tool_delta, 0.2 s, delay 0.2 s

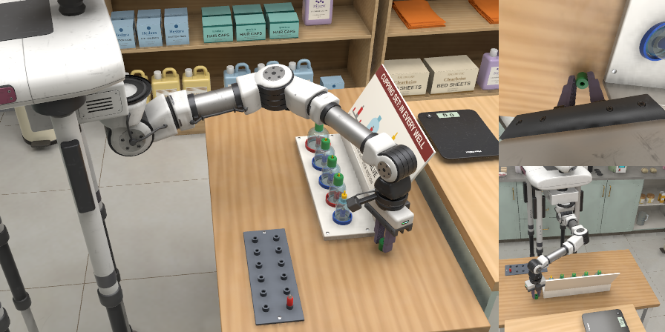R 288 966 960, 0 100 -1, -43 1 90, 22. Base. Camera 991, -1 61 79, 100 2 0

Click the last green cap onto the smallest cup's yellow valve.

R507521433500500508478
